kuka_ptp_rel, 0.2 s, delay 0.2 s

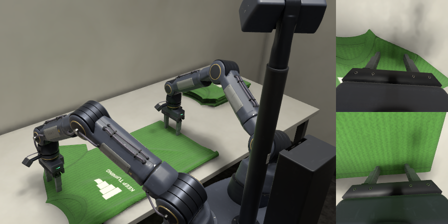R joints 6 62 -5 58 -18 59 -90, 625 -280 18, 0 0 -100, 100 1 0, 70. L joints 9 60 -9 59 -14 58 -95, 612 329 17, -1 0 -100, 100 2 -1, 66. Torso joints 514. Base. Camera -462 745 961, 64 -59 -49, -66 -75 4

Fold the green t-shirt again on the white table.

R: PTP_REL {A1 0.08, A2 0.04, A3 0.01, A4 -0.10, A5 0.00, A6 0.07, A7 -0.09}
L: PTP_REL {A1 0.05, A2 0.23, A3 0.03, A4 -0.41, A5 0.02, A6 0.21, A7 -0.05}
